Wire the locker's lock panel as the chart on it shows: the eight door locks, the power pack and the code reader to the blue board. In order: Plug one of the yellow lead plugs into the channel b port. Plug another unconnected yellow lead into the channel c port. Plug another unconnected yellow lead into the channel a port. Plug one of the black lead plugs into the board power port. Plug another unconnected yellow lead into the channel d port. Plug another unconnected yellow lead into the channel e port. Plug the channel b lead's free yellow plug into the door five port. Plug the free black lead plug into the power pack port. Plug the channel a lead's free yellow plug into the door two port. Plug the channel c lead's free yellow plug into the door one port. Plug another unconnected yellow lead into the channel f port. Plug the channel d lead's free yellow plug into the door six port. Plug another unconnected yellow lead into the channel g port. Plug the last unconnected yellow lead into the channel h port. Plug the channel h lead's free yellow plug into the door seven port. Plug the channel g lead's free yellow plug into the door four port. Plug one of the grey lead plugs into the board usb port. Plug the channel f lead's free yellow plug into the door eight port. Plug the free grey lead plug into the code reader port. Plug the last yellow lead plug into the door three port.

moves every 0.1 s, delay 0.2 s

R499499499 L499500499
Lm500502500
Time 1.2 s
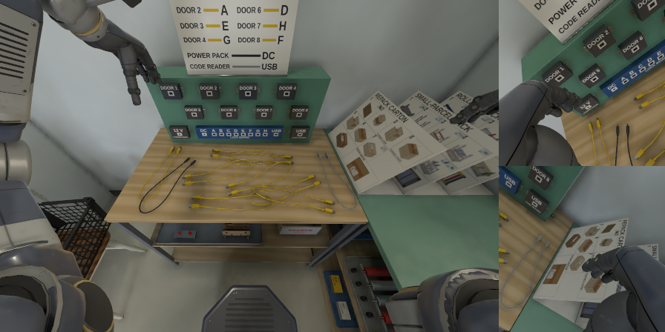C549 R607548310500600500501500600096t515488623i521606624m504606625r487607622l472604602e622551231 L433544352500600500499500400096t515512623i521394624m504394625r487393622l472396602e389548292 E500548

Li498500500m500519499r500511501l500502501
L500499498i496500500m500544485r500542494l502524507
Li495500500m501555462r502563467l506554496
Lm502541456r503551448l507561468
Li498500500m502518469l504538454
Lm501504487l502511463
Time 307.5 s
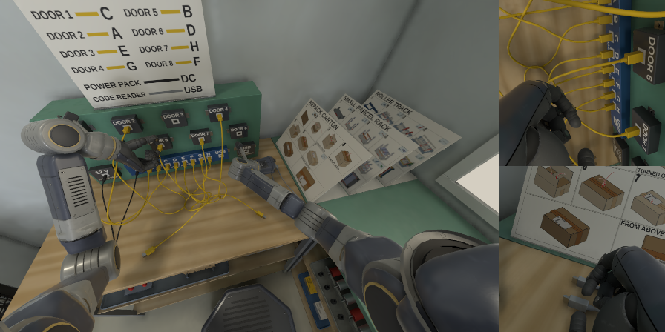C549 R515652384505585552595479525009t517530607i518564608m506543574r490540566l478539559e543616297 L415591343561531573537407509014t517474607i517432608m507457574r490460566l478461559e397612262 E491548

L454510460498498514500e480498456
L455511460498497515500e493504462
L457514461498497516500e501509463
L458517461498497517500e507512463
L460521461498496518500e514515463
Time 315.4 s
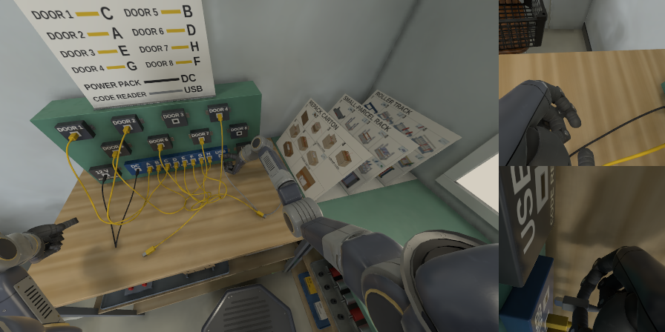C549 R462642383404513524510599487000t517535607i520555609m506545563r490543555l478542550e534613299 L365619297511566574588459524014t517473607i517432608m507457574r490460566l478461559e415630221 E491548

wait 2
R500499500500500501500
R499499502500500502500
R499500505
R499500506499499501500
R499499505
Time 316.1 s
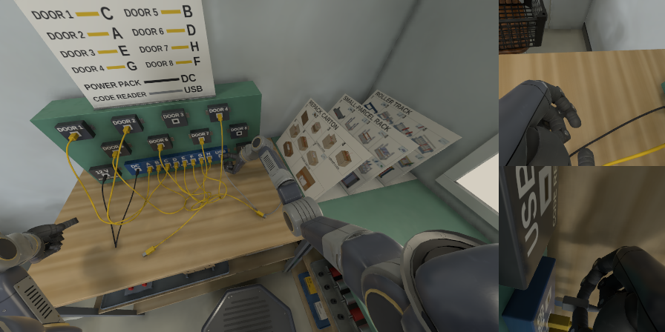C549 R462642385404511524508599487000t517535607i520555609m506545563r490543555l478542550e533611301 L365619297511566574588459524014t517473607i517432608m507457574r490460566l478461559e415630221 E491548

R500499503500500500500
R501499502t503515492i502486491r500500501l500500501
Rt503517490i502484489
Rt503519489i503483488
Rt504521487i504481486l501500500
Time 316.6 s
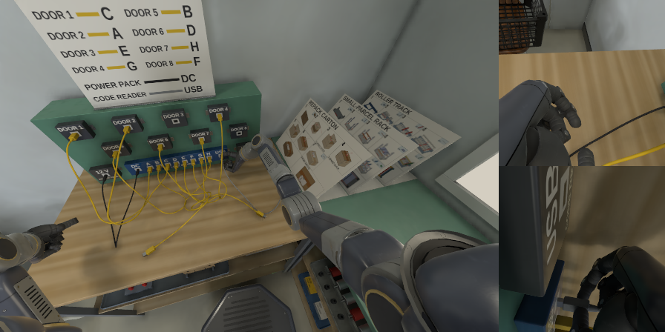C549 R461642386403511523508599486000t516535607i519555609m506545563r490543556l478542551e532609303 L365619297511566574588459524014t517473607i517432608m507457574r490460566l478461559e415630221 E491548

R500499501t505524484i505478483
R499498502
R499498504
R499498506
R498497508
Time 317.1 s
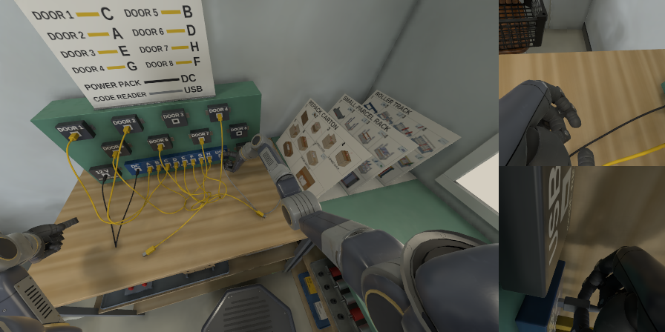C549 R461642387403511523508599486000t516535607i519555609m506545563r490543556l478542551e532608304 L365619297511566574588459524014t517473607i517432608m507457574r490460566l478461559e415630221 E491548

R498497509
R498497509
R499497508
R499497506
R499497506
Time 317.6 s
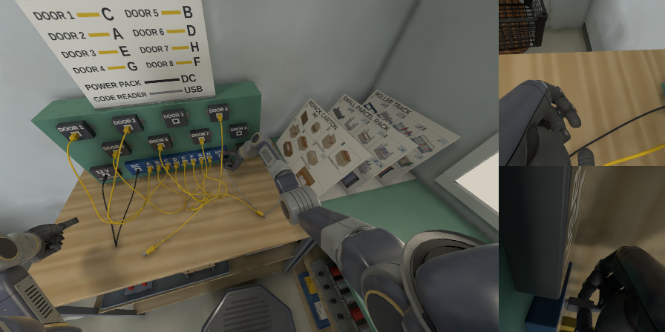C549 R460642390403511523508599486000t513536606i519555610m506545563r490543556l478542551e531605307 L364619298511566574588459524014t517473607i517432608m507457574r490460566l478461559e415630221 E491548

hold
R500498503
R500498501
R500498500
hold
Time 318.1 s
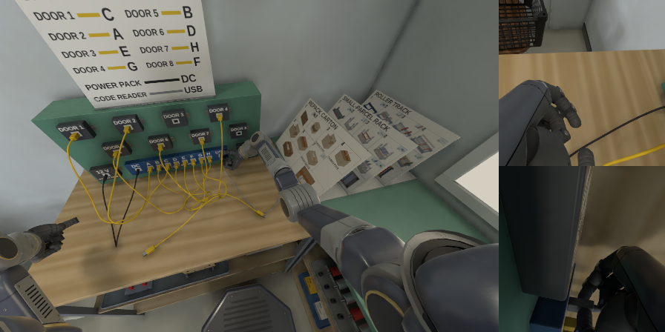C549 R460642390403511523508599486000t513536606i518555610m506545563r490543556l478542551e531605306 L364619298511566574588459524014t517473607i517432608m507457574r490460566l478461559e415630221 E491548

hold
R500498500t506518490i504482487
R500498499t502506497i501493496
Rt500499500i500501500
Rt500498500i500502500
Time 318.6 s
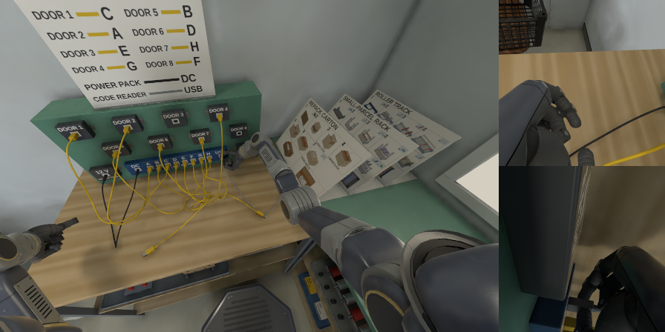C549 R461642389403511523508599486000t513536606i518556610m506545563r490543556l478542551e531606305 L365619297511566574588459524014t517473607i517432608m507457574r490460566l478461559e415629221 E491548

Rt500496500i500504500
Rt500495501i500504500
Rt501490500i498513498m500499505r500498503l500498503
Rt503494500i499510498m500498507r500499503l500499503
R501500498i499506499m500498507r500498506l501498506
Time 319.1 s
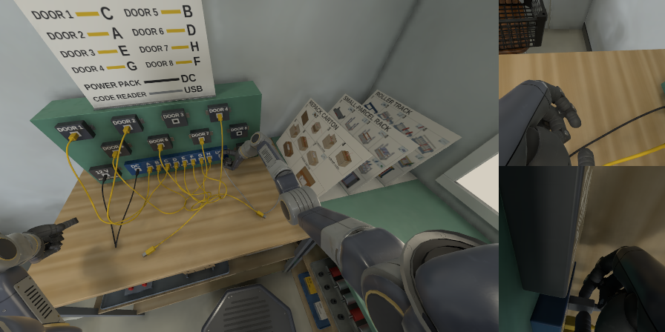C549 R460642389403511523507599486009t513529607i518562610m506545564r490543557l478542551e531606305 L365619297511566574588459524014t517473607i517432608m507457574r490460566l478461559e415630220 E491548

Rt503500500i500500499m500500506r500499503l500499504
R501499498m500500505r500500502l500500503
Rr500500502l500500502
hold
Rr500500502
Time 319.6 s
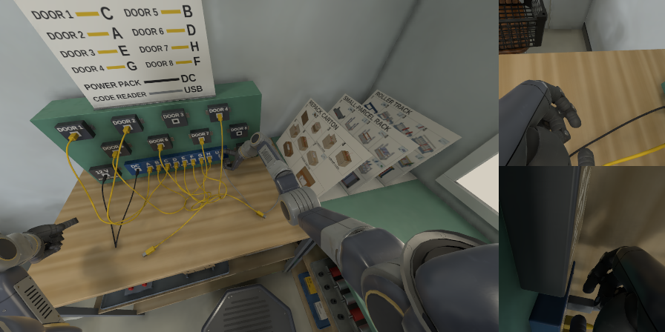C549 R460642389403511523508599486014t517526606i517568607m506543574r490541563l478540558e531606305 L365619297511566574588459524014t517473607i517432608m507457574r490460566l478461559e415630221 E491548

Rr500500502l501500501
R504499497
R507499494
R514498489501500499500r500499501l500499501e513513491
R523495485502501498500
R533491480503502496500i500499500
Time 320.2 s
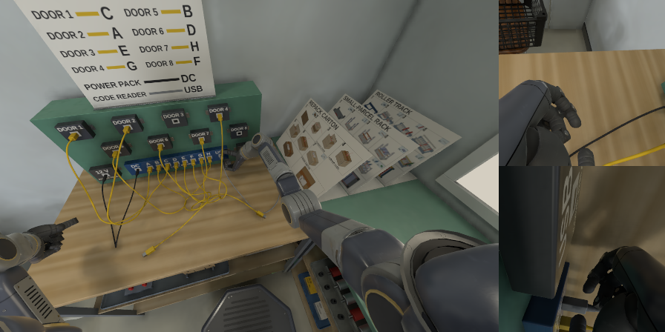C549 R464642386403511524508599487014t517526606i517568607m506543574r490541565l479539559e534610302 L365619297511566574588459524014t517473607i517432608m507457574r490460566l478461559e416630220 E491548

R542487477504503493500
R548483476506504489500
R552479477508504486500
R553478477509505484500
R554478477509505483500
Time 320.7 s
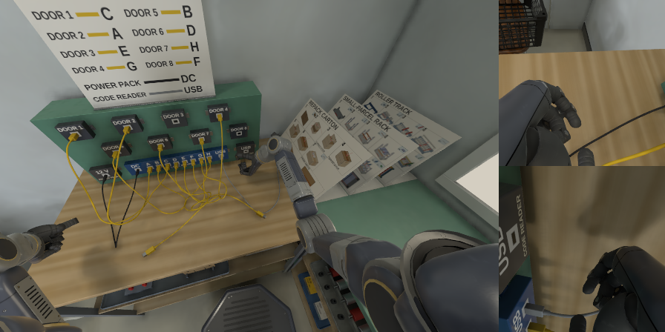C549 R487635375408525532525597495014t517526606i517567607m506543574r490540566l478539560e545623289 L365619297511566574588459524014t517473607i517432608m507457574r490460566l478461559e416630221 E491548

R554477478509505483500
R555477478508506483500
R555478478508506482500
R554478478508505482500e514503491
R554478478507505482500
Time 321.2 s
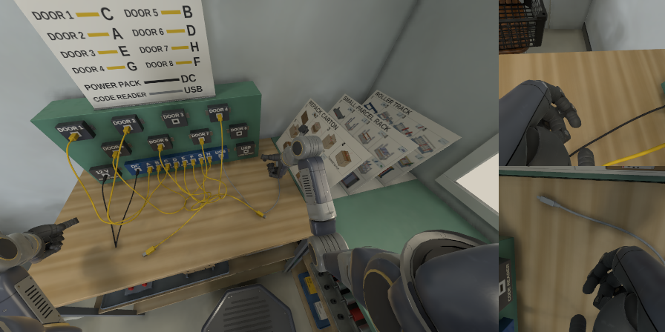C549 R517623363425546547555583506014t517526606i517567607m506543574r490540566l478539560e552628279 L365619297511566574588459524014t517473607i517432608m507457574r490460566l478461559e415630221 E491548

R554478478506506482500
R554478478506506482500
R554479478506506481500
R551480479505505482500
R544482482504505484500
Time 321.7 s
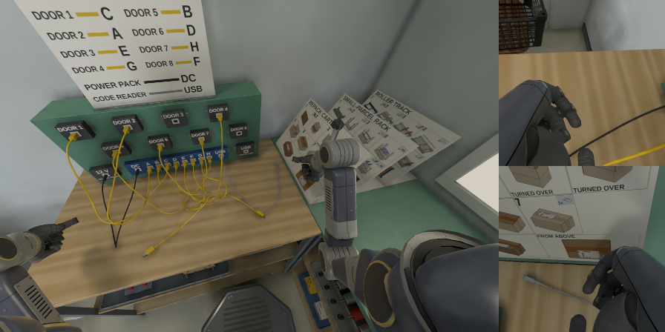C549 R550611350452562562582556507014t517526606i517567607m506543574r490540566l478539560e558629274 L364619297511566574588459524014t517473607i517432608m507457574r490460566l478461559e415629221 E491548

R535487486504504488500
R524491490503503491500
R514494494501502495500
hold
R502499500500500499500
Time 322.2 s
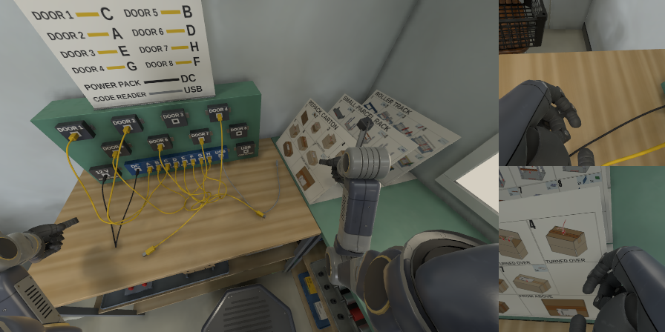C549 R565606344466566567591541505014t517526606i517567607m506543574r490540566l478539560e561629272 L364619298511566574588459524014t517473607i517432608m507457574r490460566l478461559e415630221 E491548

hold
hold
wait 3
R500500500
hold
hold
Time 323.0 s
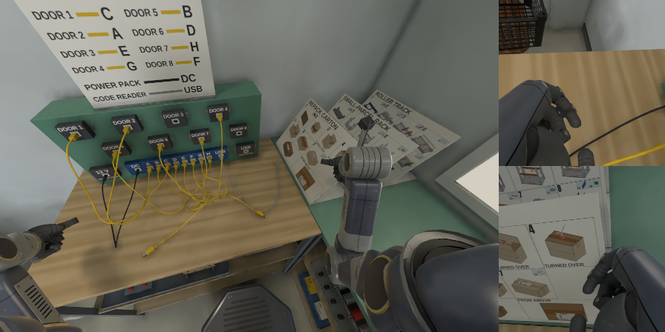C549 R565606345467567567591541505014t517526606i517567607m506543574r490540566l478539560e561629272 L364619297511566574588459524014t517473607i517432608m507457574r490460566l478461559e415629221 E491548

hold
B500500503
B499501512
B498503525
R499499498 B497504538
B496505549
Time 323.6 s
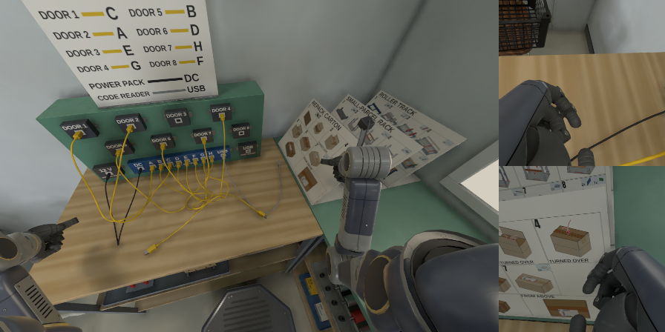C549 R564606345467566567591541505014t517526606i517567607m506543574r490540566l478539560e560629272 L364618297511566574588459524014t517473607i517432608m507457574r490460566l478461559e414629220 E491548

B495506558
B494506565
B493506571
B493507574
B494507573
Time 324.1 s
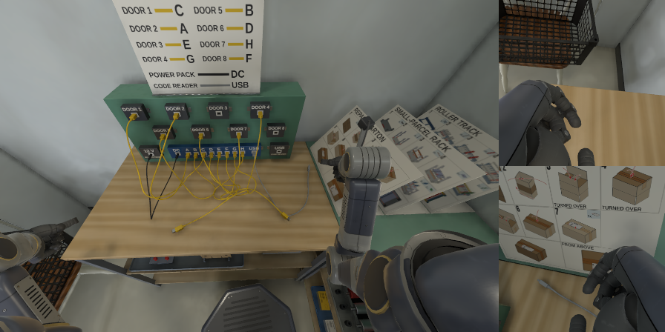C549 R564606345467567567591541505014t517526606i517567607m506543574r490540566l478539560e561629272 L365619297511566574588459524014t517473607i517432608m507457574r490460566l478461559e415629221 E491548

B494507571
B494506567
B495506560
B496505550
B497504539
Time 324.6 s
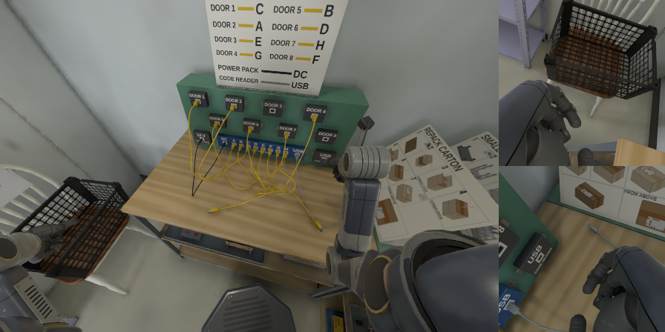C549 R565606345467567567591541505014t517526606i517567607m506543574r490540566l478539560e561629272 L365619297511566574588459524014t517473607i517432608m507457574r490460566l478461559e415629221 E491548

B498502528
B499501515
hold
hold
hold
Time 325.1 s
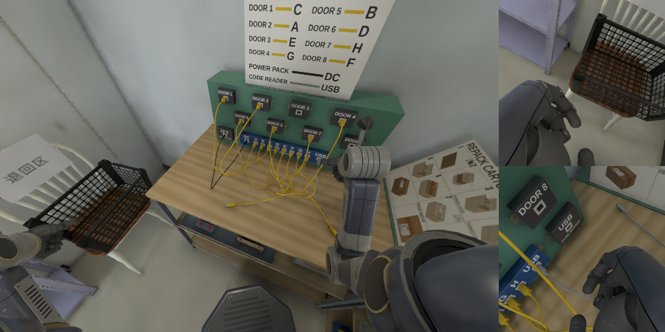C549 R564606345467567567591541505014t517526606i517567607m506543574r490540566l478539560e561629272 L364619298511566574588459524014t517473607i517432608m507457574r490460566l478461559e415629221 E491548

hold
hold
R502499497500495499500t500502500i500499500
R504499495499488498500t501506498i501494498m500500498r500500499l501501498
R507499493498479497500t500502499i500498499m500501500r500500501l501500500
R509500491498470495500t501507498i501494498m500500498r500500498l500501498
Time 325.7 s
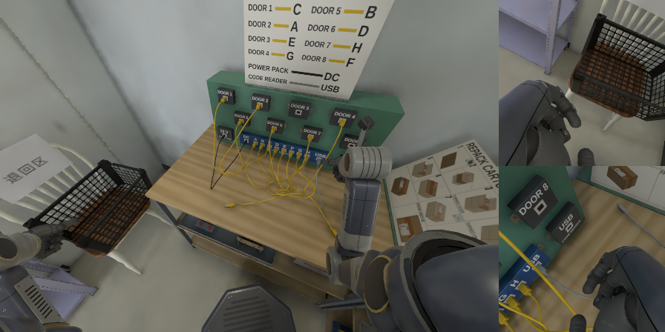C549 R565606344462568563591539513011t517528606i517566607m506543574r490540565l479539559e562629271 L365619297511566574588459524014t517473607i517432608m507457574r490460566l478461559e415629221 E491548

R510501488498462494500t500498501i499502501m500500502r500500501l500500501
R511501487499457493500
R511502487500454492500
R509504487501453492500i500501501e530491494
R508507487503454493500e539488484
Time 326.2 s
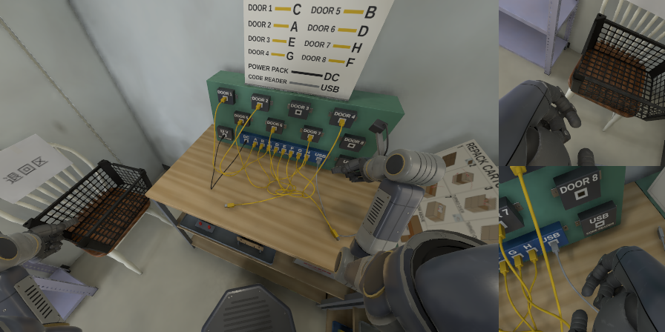C549 R569607337440574529570532564010t517529606i518565607m506543574r490540566l479539559e569627270 L364619298511566574588459524014t517473607i517432608m507457574r490460566l478461559e415629221 E491548

R508509486504454493500e542484478
R508510485505454494500e542480477
R507512485506455495500e541476478
R506515485507455496500e539472480
R505517485507454497500e537467484
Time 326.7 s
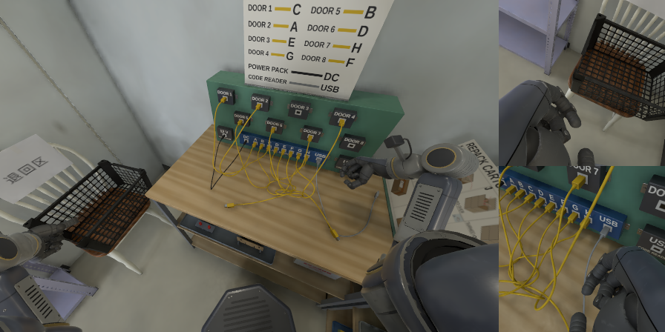C549 R574612327450583477488520597011t517528606i518565608m506543575r490540566l479539560e592617259 L364619298511566574588459524014t517473607i517432608m507457574r490460566l478461559e415630221 E491548

R505519484508454499500e532466490
R505521483508454500500e528465496
R505523483508454501500e526462502
R506524483508455503500e523459507
R506526483507455504500e519458513
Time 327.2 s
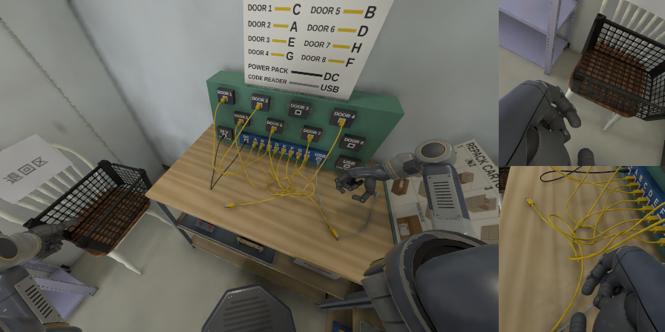C549 R578624318482589458417509554011t517528606i518565608m506543575r490540566l479539560e609598255 L364619298511566574588459524014t517473607i517432608m507457574r490460566l478461559e415629221 E491548

R506528482506455505500e514459520
R504531483505458506500e507470522
R502532484505462505500e501483521
R499530487503470504500e496499517
R496526490502480503500e494509513
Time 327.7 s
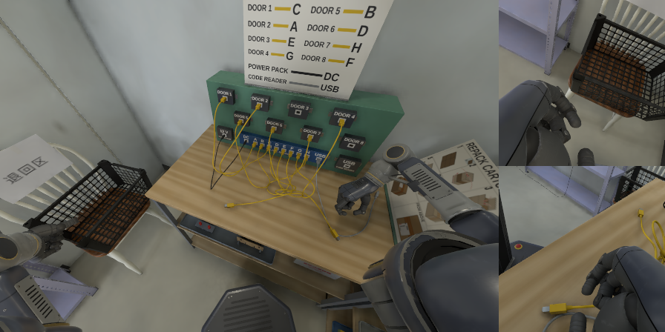C549 R582641309507593464403498477011t517528606i518565608m506543575r490540566l479539560e615580264 L364618297511566574588459524014t517473607i517432608m507457574r490460566l478461559e415629221 E491548

R495520494501489502500e495510506
R495513497e497506503
R497506498
R499501499
hold
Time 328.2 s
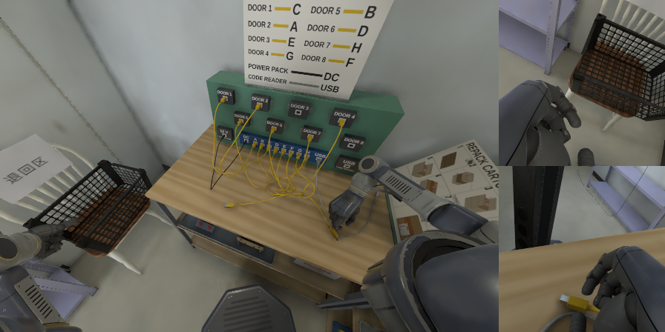C549 R580650307511594467409495458011t517528606i518565608m506543575r490540566l479539560e613584267 L364619297511566574588459524014t517473607i517432608m507457574r490460566l478461559e415630221 E491548

hold
hold
hold
R499500500
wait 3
R497502498501499501500
R493505497502499502500
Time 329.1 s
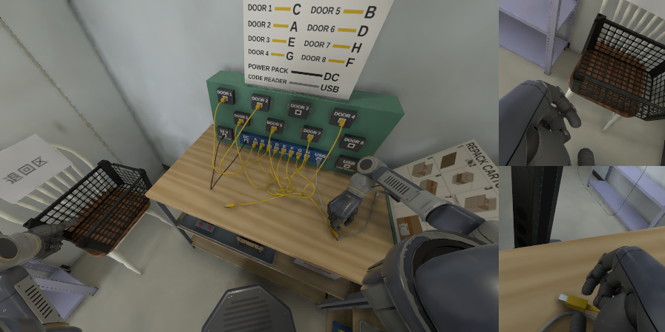C549 R580651307511594467409496459011t517528606i518565608m506543575r490540566l479539560e613584268 L364619297511566574588459524014t517473607i517432608m507457574r490460566l478461559e415630221 E491548

R489510497503500502500
R488514497503500502500
R492515497502499502500
R496515498
R498511499501500501500
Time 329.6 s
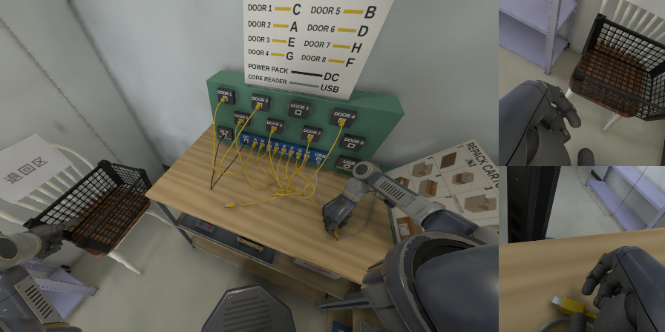C549 R575657306508595471410494457011t517528606i518565608m506543575r490540566l479539560e612588266 L364619298511566574588459524014t517473607i517432608m507457574r490460566l478461559e415630221 E491548

R499507499t500504500i500496500
R500504499t500505500i500495500
Ri500495500
R500500500i501495500
Ri501495500
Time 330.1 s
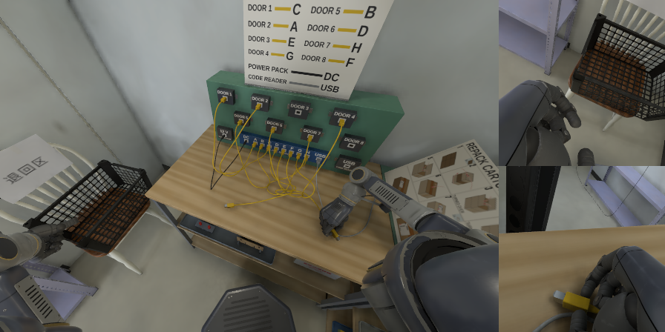C549 R574661306507596472410494457005t517532606i518561608m506543575r490540566l479539560e611591266 L364619297511566574588459524014t517473607i517432608m507457574r490460566l478461559e415630221 E491548

Rt500502500i501495499
Rt501502499i501496498m500500499
Rt501510495i502489493m500500497r500500497l500500498
Rt502518489i503483487
Rt502522487i504479485m500500497r500500497l501500497
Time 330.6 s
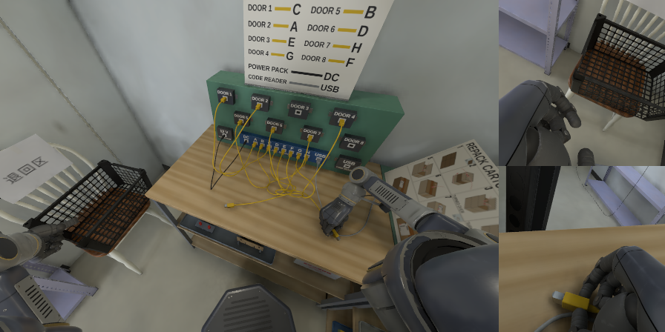C549 R574661306507596472410494457002t518534606i519557608m507543573r490540565l479539559e611591266 L364619298511566574588459524014t517473607i517432608m507457574r490460566l478461559e415630221 E491548

R500499499m500500497r500500497l501501497
R500495499t503521487m500500497r500500497
R500490499500501500500m500500497r500500497l500500498e503493500
R502485501500504500500m500500497r500500497l500500498
R504479504500509500500
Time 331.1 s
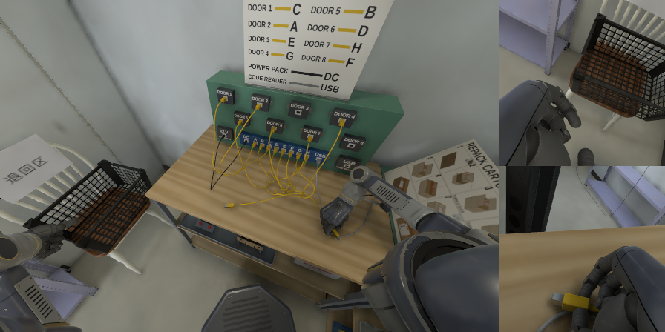C549 R574659306507596472410494458001t517534606i519557609m507543569r490540561l479540555e611589266 L364619297511566574588459524014t517473607i517432608m507457574r490460566l478461559e415630221 E491548

R506475507500517500500m500500497r500501497l500501498
R509473511500525500500e507492482
R513474514500532500500e507493478
R514476517500537500500m500501498r500501499l500501498e505497474
R514479518499539499500e504497472
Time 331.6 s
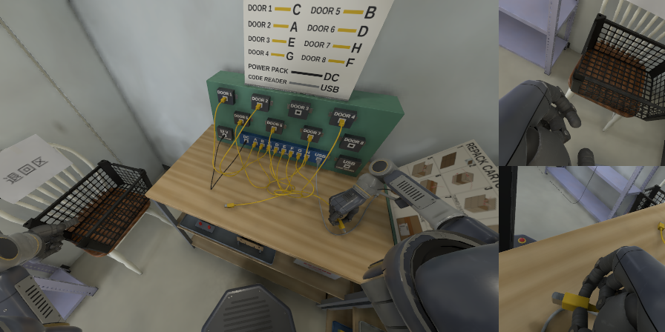C549 R578646312496596471400494495001t517534606i519558609m507543565r490541557l478541552e615585258 L364619297511566574588459524014t517473607i517432608m507457574r490460566l478461559e415630221 E491548

R513481517499539499500e503496472
R512482517499539499500m500501499r499501499e501497471
R511483517499539498500e500497472
R511484517498538498500e500494475
R511484516496538498500e501490479
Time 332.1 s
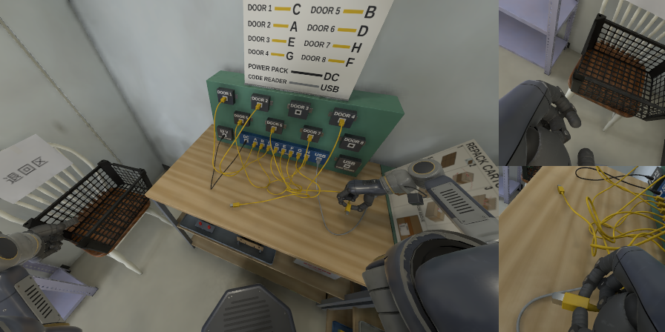C549 R586634323478595480428498570002t517534606i519558609m507545563r490542556l478542551e616583242 L364618298511566574588459524014t517473607i517432608m507457574r490460566l478461559e415629221 E491548

R509485516494538499500e503483484
R508485515493538499500
R508485514491538499500
R507485513489538500500
R507486513488537502500e506462512
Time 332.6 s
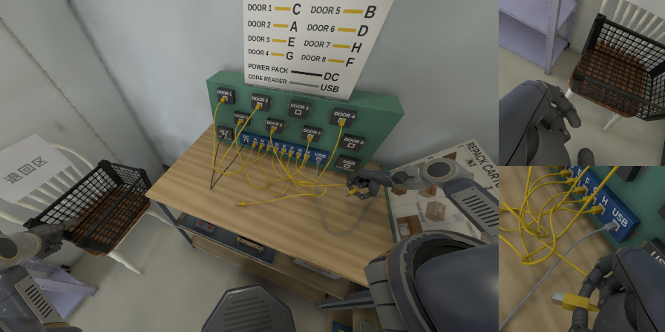C549 R590627332469594486486509598002t517534606i519558609m507545563r490542556l478542551e618573236 L364618298511566574588459524014t517473607i517432608m507457574r490460566l478461559e415629221 E491548

R507486513487536504500
R506487513486535506500
R506488512485534509500
R507489511484533513500e499481525
R506490510484532516500
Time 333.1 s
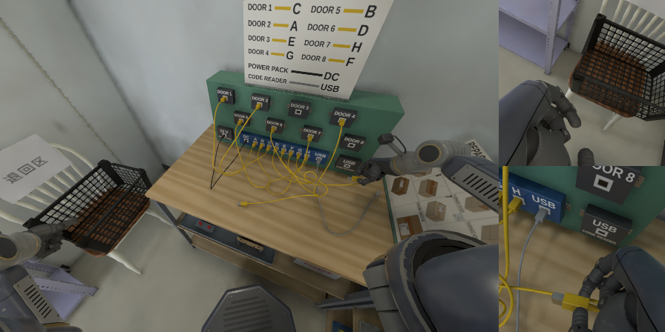C549 R593619340449585489550540576002t517534606i519558609m507545563r490542556l478542551e620556246 L364618298511566574588459524014t517473607i517432608m507457574r490460566l478461559e414629221 E491548

R505491510485531517500
R504491510486531518500
R504492509487530520500e499502513
R503494508490530522500e500506505
R503496508494530523500e501512496
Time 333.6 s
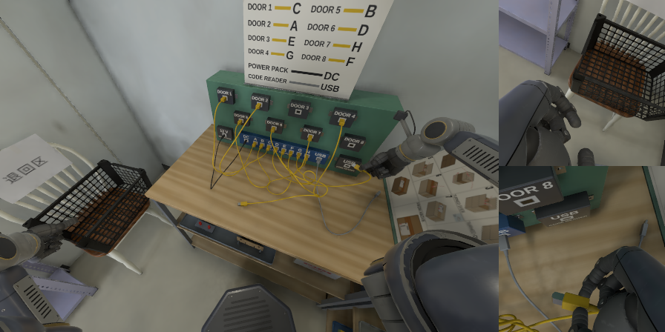C549 R595614346423563506562573530002t517534606i519558609m507545563r490542556l478542551e619553256 L364618297511566574588459524014t517473607i517432608m507457574r490460566l478461559e415629221 E491548

R502496507496529524500 Le500500500
R499497508498529524500
R496498510500530524500
R494500513501529522500
R492502515502527519500
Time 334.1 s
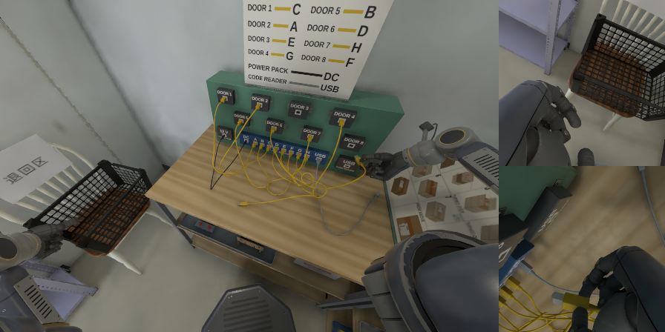C549 R595611354419523555524597496002t517534606i519558609m507545563r490542556l478542551e620562250 L364618298511566574588459524014t517473607i517432608m507457574r490460566l478461559e415629221 E491548

R492504516503521515500
R495505516503515510500
R499504513502509505500
R501503509
R501501504500501500500
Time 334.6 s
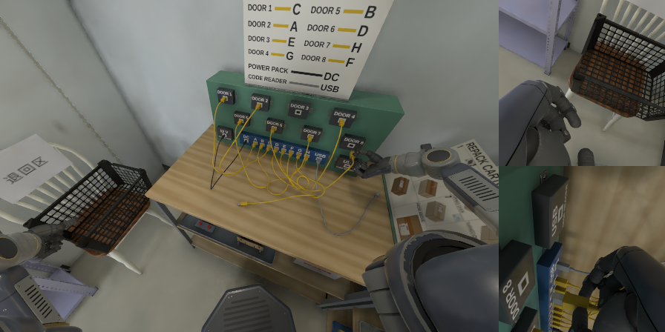C549 R593613364437505577502600496002t517534606i519558609m507545563r490542556l478542551e619572247 L364618298511566574588459524014t517473607i517432608m507457574r490460566l478461559e415629221 E491548

hold
hold
hold
hold
R501499502499500501500e500497504
R502499506e500497508
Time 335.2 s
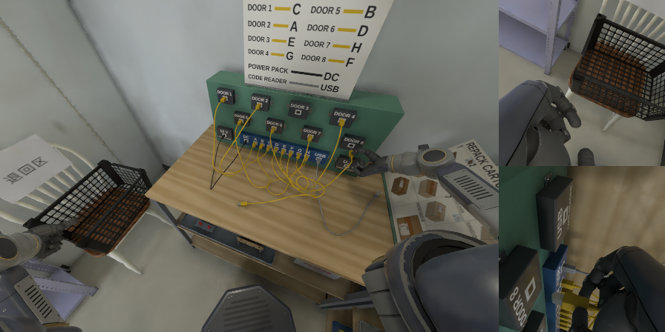C549 R593613365437505578502600495002t517534606i519558609m507545563r490542556l478542551e619572249 L364618298511566574588459524014t517473607i517432608m507457574r490460566l478461559e415629221 E491548

R503499510499500501500e500497513
R504499513499500501500
R505499512
R504499509
R503499506500501500500
